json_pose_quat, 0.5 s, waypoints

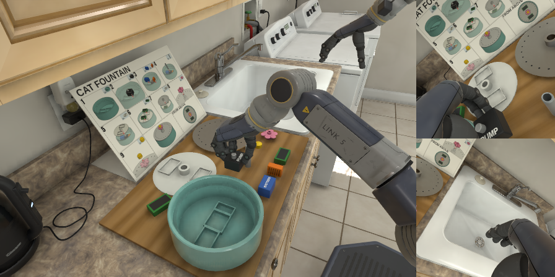R 405 -48 1145, 0 0 -100, 100 0 0, 96, tips 15 -12 123, 21 106 124, 4 106 125, -13 107 122, -28 104 102. L 483 412 1033, 0 1 -100, -98 -19 0, 35, tips 15 -23 124, 24 -73 125, 6 -72 125, -10 -41 57, -22 -41 52. Base. Camera 198 817 1441, 55 -60 -58, -77 -64 -6
{"right": {"position": [0.405, -0.048, 1.145], "rotation": [0.001, 0.707, 0.707, 0.001], "gripper": 0.096, "thumb": [0.015, -0.012, 0.123], "index": [0.021, 0.106, 0.124], "middle": [0.004, 0.106, 0.125], "ring": [-0.013, 0.107, 0.122], "little": [-0.028, 0.104, 0.102]}, "left": {"position": [0.483, 0.412, 1.033], "rotation": [0.004, -0.771, 0.637, 0.002], "gripper": 0.035, "thumb": [0.015, -0.023, 0.124], "index": [0.024, -0.073, 0.125], "middle": [0.006, -0.072, 0.125], "ring": [-0.010, -0.041, 0.057], "little": [-0.022, -0.041, 0.052]}, "base": [0.000, 0.000, 0.000]}

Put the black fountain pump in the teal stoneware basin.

{"right": {"position": [0.404, -0.048, 1.145]}, "left": {"position": [0.453, 0.507, 1.026], "rotation": [0.003, -0.771, 0.637, 0.002], "gripper": 0.020, "thumb": [0.017, -0.043, 0.119], "index": [0.023, -0.062, 0.123], "middle": [0.006, -0.062, 0.123], "ring": [-0.010, -0.044, 0.055], "little": [-0.022, -0.042, 0.051]}}
